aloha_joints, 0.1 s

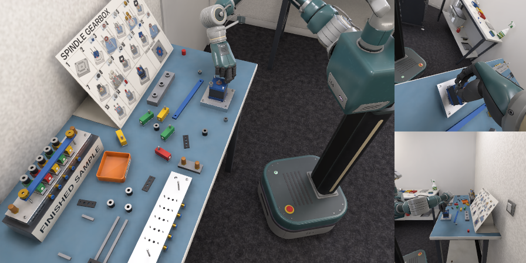R joints 123 57 -124 103 -38 67 109, 453 -156 105, -2 0 -100, -20 98 0, 7, tips 15 37 123, 24 59 125, 6 59 125, -10 43 56, -22 42 51. Torso joints 602. Base. Camera 713 699 915, -11 -60 -79, -99 17 0
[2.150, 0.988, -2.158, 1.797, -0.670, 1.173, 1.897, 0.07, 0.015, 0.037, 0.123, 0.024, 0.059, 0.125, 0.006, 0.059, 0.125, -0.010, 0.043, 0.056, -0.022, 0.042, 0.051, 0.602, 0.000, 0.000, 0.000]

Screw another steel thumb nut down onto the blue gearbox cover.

[2.275, 1.103, -2.248, 1.983, -0.893, 0.898, 2.447, 0.00, 0.018, 0.045, 0.120, 0.023, 0.054, 0.123, 0.006, 0.054, 0.123, -0.011, 0.043, 0.055, -0.022, 0.042, 0.051, 0.602, 0.000, 0.000, 0.000]
